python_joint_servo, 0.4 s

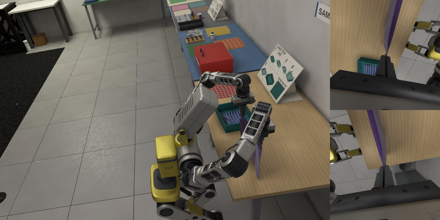R joints 145 29 -112 86 -43 100 -40, 393 -134 1065, 0 4 -100, 100 4 0, 2. L joints 134 28 -94 86 -50 106 -24, 382 102 1064, 0 -4 -100, -100 -4 0, 2. Torso joints 228. Base. Camera 12 -1025 2006, -4 80 -59, 99 -7 -15
right.servo_j([2.539, 0.512, -1.962, 1.492, -0.744, 1.753, -0.705])
right.gripper.move(0.002)
left.servo_j([2.340, 0.485, -1.642, 1.500, -0.877, 1.856, -0.421])
left.gripper.move(0.002)
torso.move(0.228)
base.move(0.000, 0.000, 0.000)

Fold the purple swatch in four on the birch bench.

right.servo_j([2.597, 0.508, -1.932, 1.485, -0.693, 1.814, -0.672])
right.gripper.move(0.000)
left.servo_j([2.433, 0.488, -1.663, 1.495, -0.795, 1.891, -0.413])
left.gripper.move(0.000)
